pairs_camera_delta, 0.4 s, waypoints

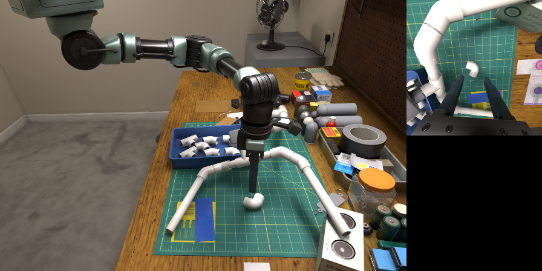R 125 110 670, 5 84 54, -20 54 -82, 48. Camera 563, -5 -84 -54

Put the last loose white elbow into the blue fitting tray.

position x=-10 y=+33 z=+25 rotation rx=+0.8 ry=+10.9 rz=+7.1
